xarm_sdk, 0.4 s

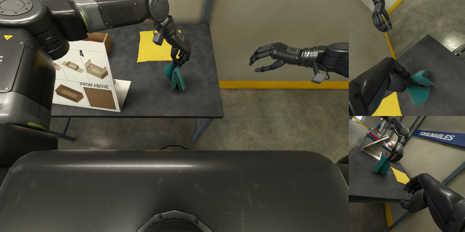R 471 -351 155, 25 45 -86, 41 76 51, 29, tips 15 25 124, 21 69 125, 4 69 125, -13 70 121, -28 72 109. L 495 -20 142, 0 13 -99, 2 99 13, 0, tips 15 -37 125, 21 -50 126, 3 -51 126, -13 -47 122, -28 -49 109. Base. Head 0 66. Camera 61 -2 572, 39 0 -92, 0 -100 0
right.set_servo_cartesian([471.5, -351.4, 154.7, 149.4, 0.1, 151.3])
right.set_gripper_position(259)
right.move_thumb(14.9, 24.6, 124.4)
right.move_index(21.2, 68.8, 125.1)
right.move_middle(3.7, 68.9, 125.3)
right.move_ring(-12.8, 69.9, 121.4)
right.move_little(-27.7, 72.0, 109.5)
left.set_servo_cartesian([494.5, -20.3, 142.3, 172.8, 0.1, 178.7])
left.set_gripper_position(0)
left.move_thumb(15.2, -37.0, 124.7)
left.move_index(21.1, -50.4, 125.7)
left.move_middle(3.5, -51.0, 125.6)
left.move_ring(-13.0, -46.9, 121.7)
left.move_little(-28.0, -48.7, 109.4)
base.move(0.0, 0.0, 0.0)
head.move(0.0, 66.0)

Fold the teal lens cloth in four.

right.set_servo_cartesian([471.0, -358.2, 157.3, 149.8, 0.1, 151.5])
right.move_thumb(15.0, 24.5, 124.4)
right.move_little(-27.7, 72.3, 109.4)
left.set_servo_cartesian([469.6, -47.5, 118.2, 170.1, 0.3, 178.6])
left.move_thumb(21.1, -79.9, 100.0)
left.move_index(18.0, -25.3, 113.3)
left.move_middle(5.1, -38.9, 119.1)
left.move_ring(-13.0, -47.6, 121.6)
left.move_little(-27.9, -49.5, 109.4)
base.move(0.0, -0.2, 0.0)
